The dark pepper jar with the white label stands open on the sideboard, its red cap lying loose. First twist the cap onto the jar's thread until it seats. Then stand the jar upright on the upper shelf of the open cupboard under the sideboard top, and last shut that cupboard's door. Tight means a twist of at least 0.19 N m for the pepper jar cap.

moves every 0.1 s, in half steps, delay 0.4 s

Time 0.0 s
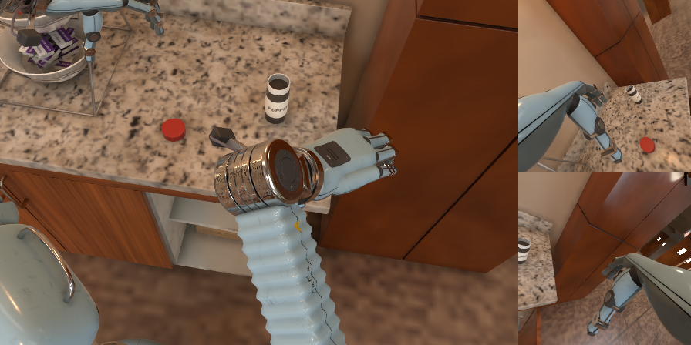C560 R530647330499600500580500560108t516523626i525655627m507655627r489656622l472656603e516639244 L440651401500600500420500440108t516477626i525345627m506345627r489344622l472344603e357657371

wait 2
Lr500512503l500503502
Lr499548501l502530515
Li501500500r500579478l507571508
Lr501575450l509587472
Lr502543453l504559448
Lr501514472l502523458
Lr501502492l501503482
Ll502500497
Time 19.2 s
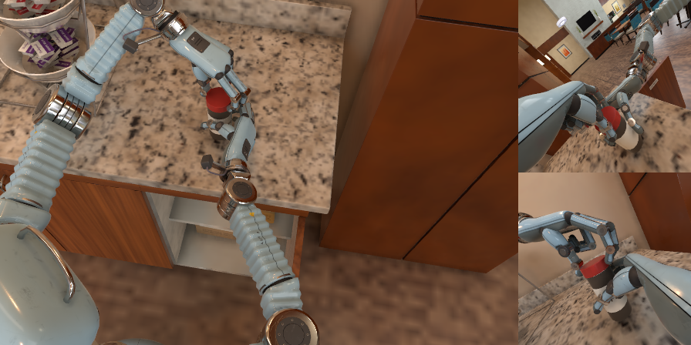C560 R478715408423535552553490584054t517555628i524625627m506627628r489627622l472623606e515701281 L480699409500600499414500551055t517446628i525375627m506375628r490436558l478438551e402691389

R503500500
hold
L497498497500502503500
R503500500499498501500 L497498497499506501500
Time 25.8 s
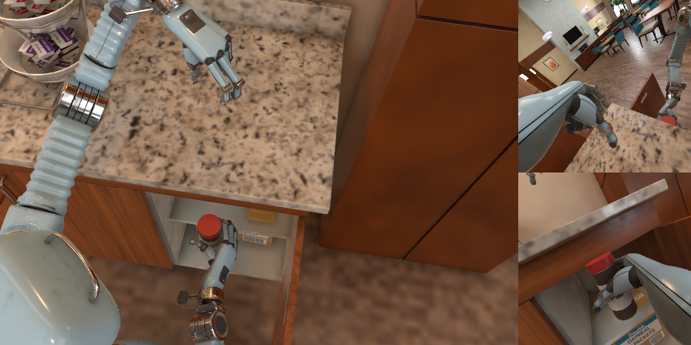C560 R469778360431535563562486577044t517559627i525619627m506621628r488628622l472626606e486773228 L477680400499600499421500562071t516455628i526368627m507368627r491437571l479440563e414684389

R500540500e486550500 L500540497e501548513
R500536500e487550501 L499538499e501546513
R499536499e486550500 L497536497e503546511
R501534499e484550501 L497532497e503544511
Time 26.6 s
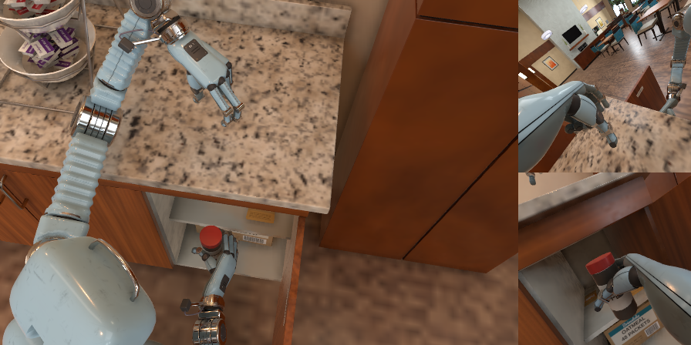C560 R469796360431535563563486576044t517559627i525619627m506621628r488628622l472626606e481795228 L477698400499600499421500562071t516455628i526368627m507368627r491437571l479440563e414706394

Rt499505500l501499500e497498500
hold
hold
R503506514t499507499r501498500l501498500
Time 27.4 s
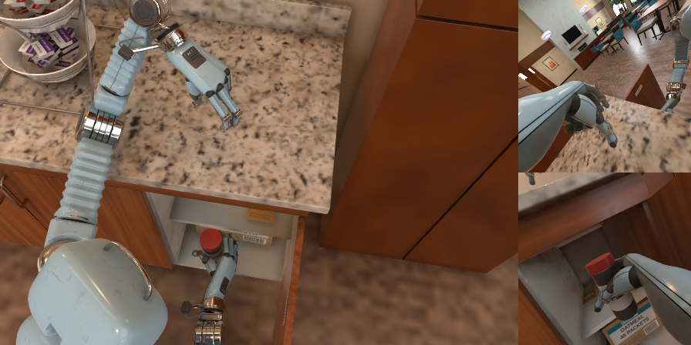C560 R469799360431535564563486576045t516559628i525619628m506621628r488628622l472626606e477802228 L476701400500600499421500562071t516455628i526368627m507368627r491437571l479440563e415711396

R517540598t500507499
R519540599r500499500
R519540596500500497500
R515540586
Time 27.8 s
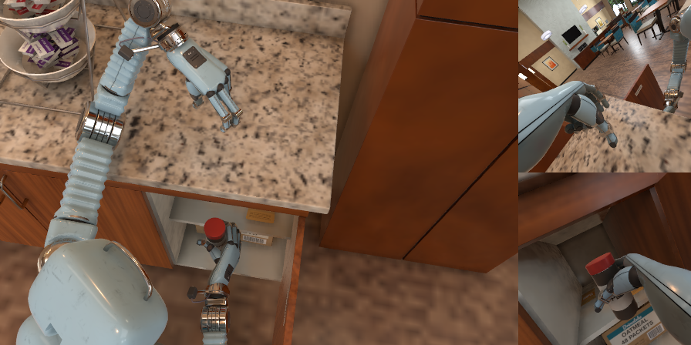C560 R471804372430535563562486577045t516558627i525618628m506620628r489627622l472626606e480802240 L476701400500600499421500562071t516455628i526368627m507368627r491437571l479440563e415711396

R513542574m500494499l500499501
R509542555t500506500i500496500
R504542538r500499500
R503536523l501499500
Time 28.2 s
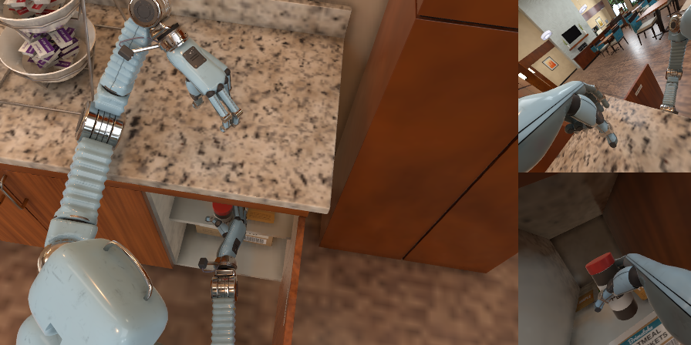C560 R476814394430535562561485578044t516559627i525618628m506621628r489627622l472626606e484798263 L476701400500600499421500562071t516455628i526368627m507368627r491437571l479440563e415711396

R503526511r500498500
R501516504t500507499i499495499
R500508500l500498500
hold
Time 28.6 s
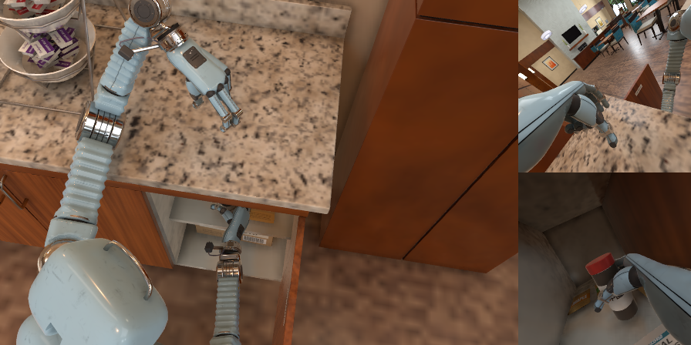C560 R478823407430535562561484577044t516559628i525618628m507621628r489628622l472626606e483791280 L476701400500600499421500562071t516455628i526368627m507368627r491437571l479440563e415711396

Ri500495500m500494498r500498500
R499504499497500500500
hold
R501504499i500496500
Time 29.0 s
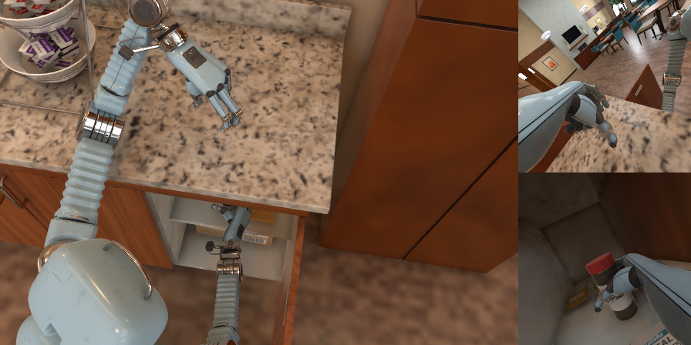C560 R478827409431535563562484577044t516559628i525618627m507620628r489627622l473626606e482789284 L476701400500600499421500562071t516455628i526368627m507368627r491437571l479440563e415711396

Rt500505499i500497500m500495499r500499500l500499500
Rt500502500i500499500m500498500
Rt500499500i500501500m500501500r500501500l500501500
Rt499496500i500503500m500503500r500503500l500503500
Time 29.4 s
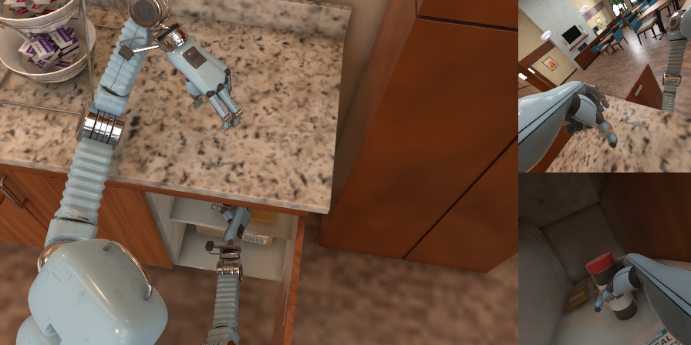C560 R478827409431536562562485577044t517559627i525618627m507621628r489627622l472626606e482789284 L476701400500600499421500562071t516455628i526368627m507368627r491437571l479440563e415711396

Rt499495500i500505500m500505500r500506500
Rt499484500i500518500m500513500r500516500l500516500
Rt500482499i500518500m500516499r500512500l501510501
Rt500487500i500511500m500510499r500505500l501505500
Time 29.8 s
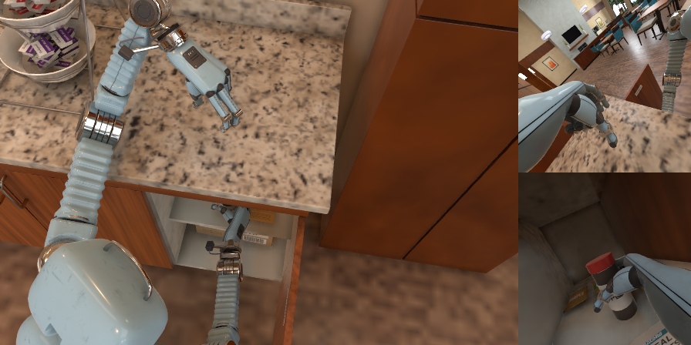C560 R478827409431536562562485577047t517557628i525620627m507622628r489628622l472627606e482789284 L476701400500600499421500562071t516455628i526368627m507368627r491437571l479440563e415711396

Rt500496500i500502500r500497500l500501500
Rr500496500
Ri500499500
R503498497e509500497
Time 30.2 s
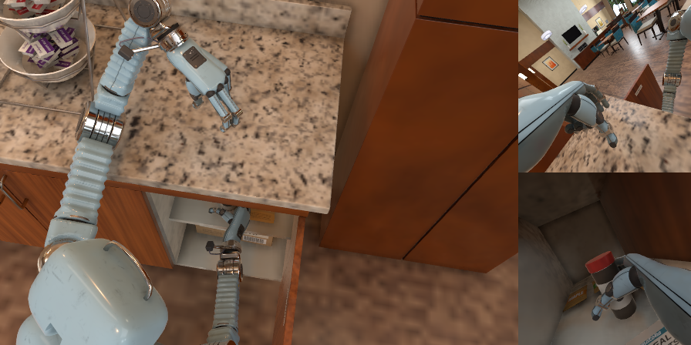C560 R478828409431536562562485577079t517542627i525638627m507637628r489642623l473640606e482789284 L476701400500600499421500562071t516455628i526368627m507368627r491437571l479440563e415711396

R507496493e514502492
R519490487e521504482
R529484481e529506472
R540480472e537508461
R546474464e540510452
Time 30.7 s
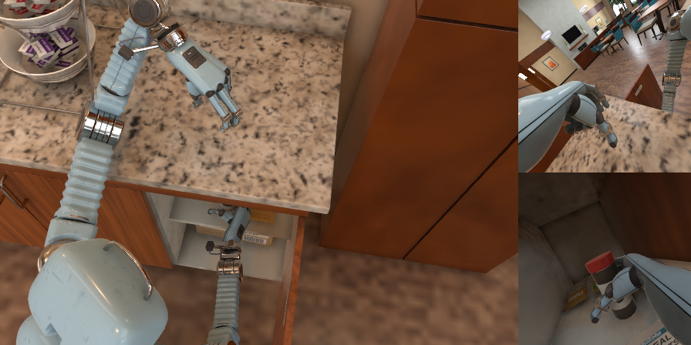C560 R478827409431536562562485577081t516540628i525637627m507638627r489638622l472641606e483789284 L476701400500600499421500562071t516455628i526368627m507368627r491437571l479440563e415711396

R539470451500504497500e529520435
R526466438497506494500e508530419
R508464422494508491500e478540406
R500460411492510489500e456542400
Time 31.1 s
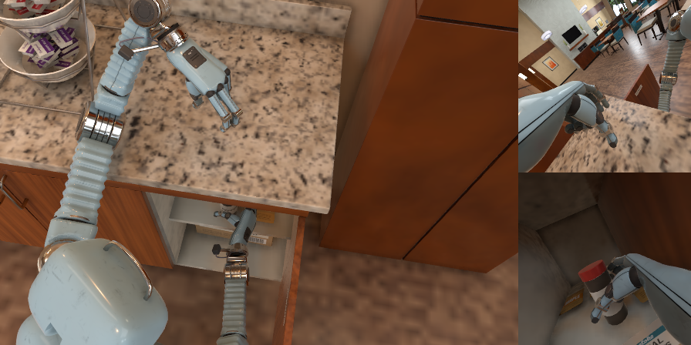C560 R483825405431536562562486577081t516540628i525637627m507638627r489638622l472641606e489790278 L476701400500600499421500562071t516455628i526368627m507368627r491437571l479440563e415711396

R497460402492512489500e443536402
R493460404492512489500e440526410
R493464412492512489500e447516423
R494468425493510490500
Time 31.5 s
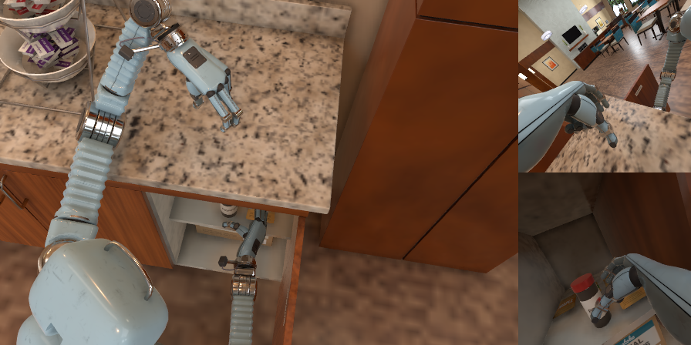C560 R490817391435541564565485575081t516540628i525637627m507638627r489638622l472641606e490797260 L477701400500600499422500562071t516455628i526368627m507368627r491437571l479440563e415711396

R494478448496506496500
R496488470497502497500
R499496487
R499498496500500500500
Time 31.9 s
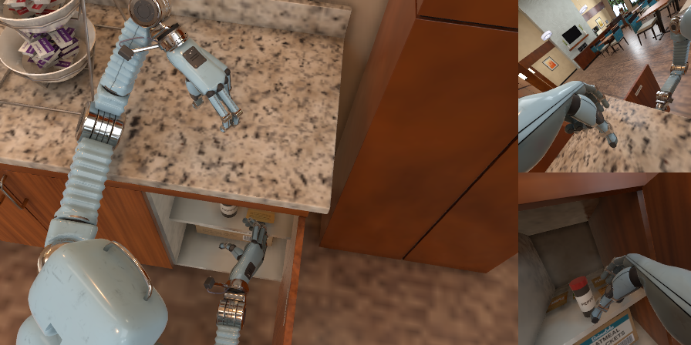C560 R490809370446552566571485569081t516540628i525637627m507638627r489638622l472641606e477803240 L476701400500600499421500562071t516455628i526368627m507368627r491437571l479440563e415711396

hold
hold
hold
hold
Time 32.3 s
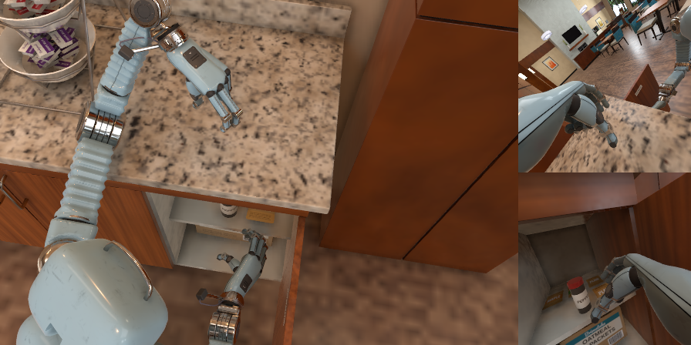C560 R489806362450555567572484567081t516540628i525637627m507638627r489638622l472641606e473804234 L476701400500600499421500562071t516455628i526368627m507368627r491437571l479440563e415711396

R500500500
hold
R499500501
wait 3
R501494499 L499494499
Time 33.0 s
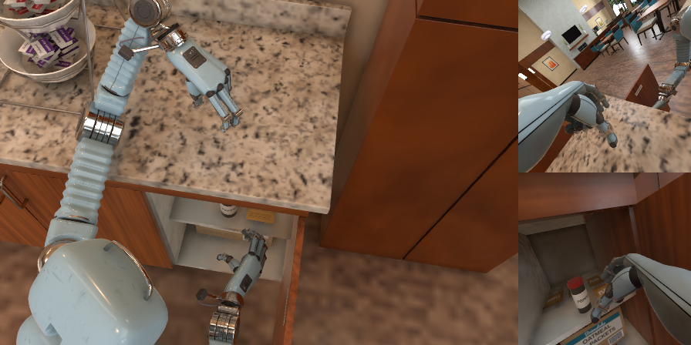C560 R489806362450555567572485567081t516540628i525637627m507638627r489638622l472641606e473804234 L476701400500600499421500562071t516455628i526368627m507368627r491437571l479440563e415711396

R501482499501500499500e486486503 L497480497e499482496
R500464500e474470505 L496464496e494462491
R497450500e474460508 L494450494501500499500e496448487
R499446499e477460508 L497444497e503442486
R499452499e483460505 L500452500e502446487
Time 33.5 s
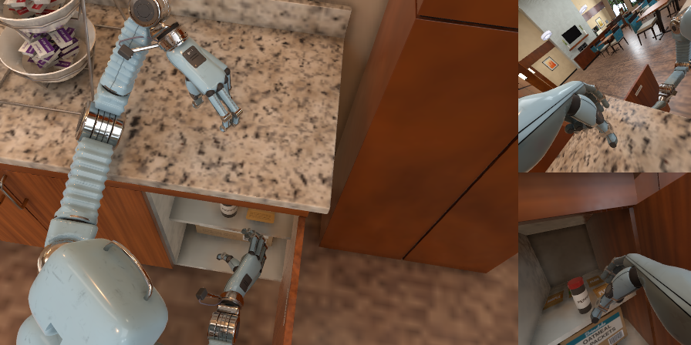C560 R489805363450555567572484567081t516540628i525637627m507638627r489638622l472641606e472804234 L476700400500600499421500562071t516455628i526368627m507368627r491437571l479440563e415711396

R501460499e487460501 L500460500e497452489
R500462500e489460503 L501464499e497454489
R500462500e489460503 L501462499e497454489
R499462499e486460503 L500462500e500454489
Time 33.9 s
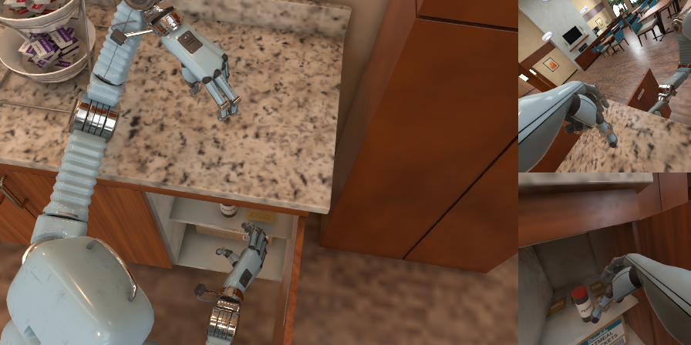C560 R489794363450555567572484567081t516540628i525637627m507638627r489638622l472641606e467796236 L475689399500600499421501562071t516455628i526368627m507368627r491437571l479440563e415700393

R499466499e486460503 L501466501e500456489
R500474500e487460501 L503474503500500500500e496460490
R500486500e489468500 L503486503e496474493
R499498499499500501500e490486501 L503498500e499490499
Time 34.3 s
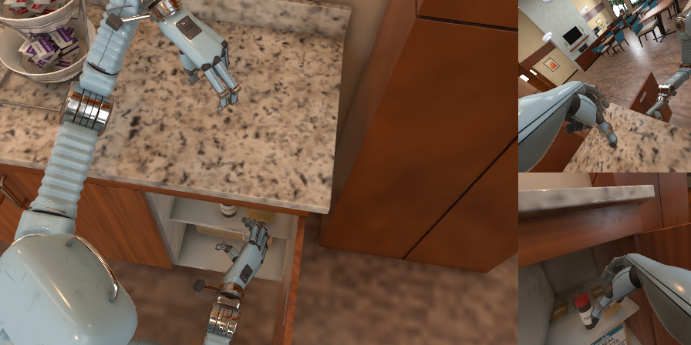C560 R489786363450555567572484567081t516540628i525637627m507638627r489638622l472641606e465787236 L476680399500600499421500562071t516455628i526368627m507368627r491437571l479440563e414689391

L503502500500500500500
hold
hold
hold
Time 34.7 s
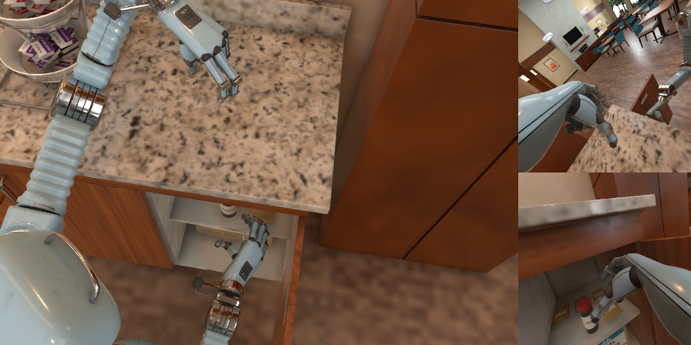C560 R489781363450555567572484567081t516540628i525637627m507638627r489638622l472641606e462779237 L476676399500600499422501562071t516455628i526368627m507368627r491437571l479440563e414681388

R504488493497498497500t500504500i500496500m500496500r500496500l500496500e518498493
R512476483494498494500e541494482
R522458468492496489500t499500500i500499500m499500500e560488472
R530440454487494484500t500502500i500498500m500499500e571482470
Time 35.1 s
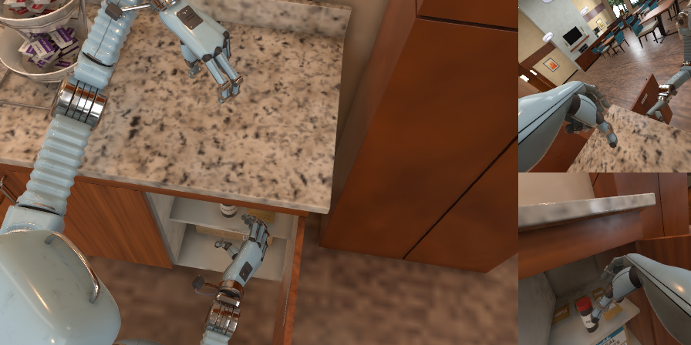C560 R489781363450555567572485567081t516540628i525637627m507638627r489638622l472641606e462779237 L476676400500600499422501562071t516455628i526368627m507368627r491437571l479440563e414681388

R537426444483492483500t500499500i500499500m499500500
R542418437483490480500t500503500i500498500m500498500
R546420435480490477500t500505501i500497501m500498500
R550426437478488477500i500496501m500498500
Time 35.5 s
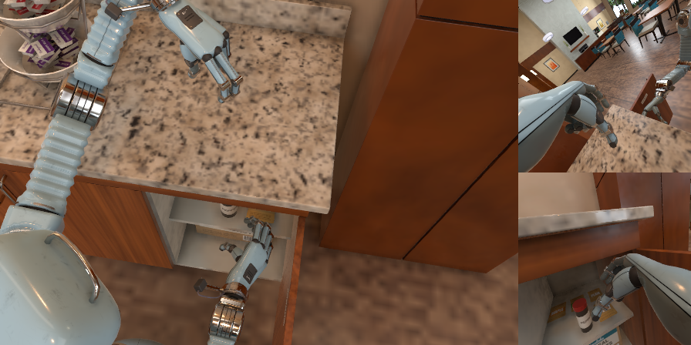C560 R493775357452562562570484570076t516543628i525634627m506635627r489634622l472637606e469777233 L476676400500600499422501562071t516455628i526368627m507368627r491437571l479440563e414681388

R563444439473484478500t500499500i500501500m500499500
R574464441469482480500t500497499
R587480446465482481500m500501500
R594492447462480481500
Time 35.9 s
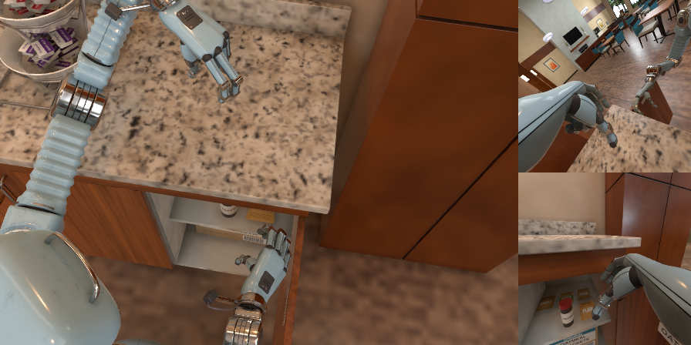C560 R502759343459577550563484576069t516546628i525631628m506633627r489634622l472637606e488770226 L476676400500600499422501562071t516455628i526368627m507368627r491437571l479440563e414681388

R590502449465478481500
R580516453472480483500
R560536461479486487500
R540552469486492491500
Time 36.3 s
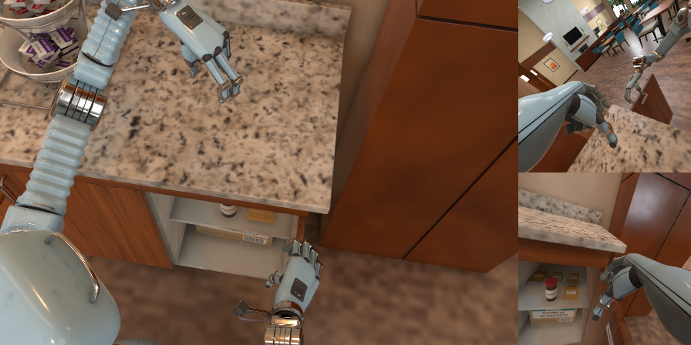C560 R517753331466590528552493585072t516545628i525633628m506633627r489634622l472637606e511752219 L476676399500600499422501562071t516455628i526368627m507368627r491437571l479440563e414681388

R523560478494496494500
R510560482
R503546489
R501528493
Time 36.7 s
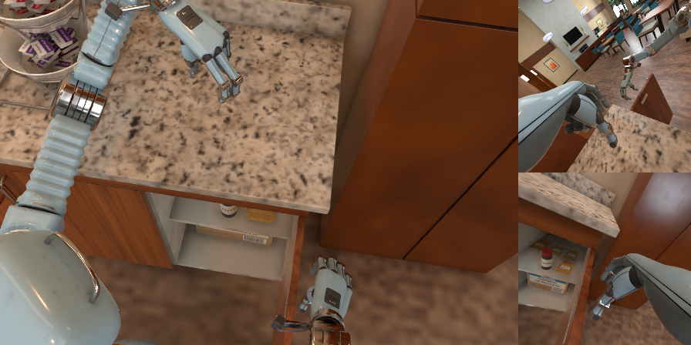C560 R536759319476597501538508592072t516545628i525633628m506633627r489634622l472637606e519738215 L476676400500600499422501562071t516455628i526368627m507368627r491437571l479440563e414681388

R500514497
hold
hold
hold
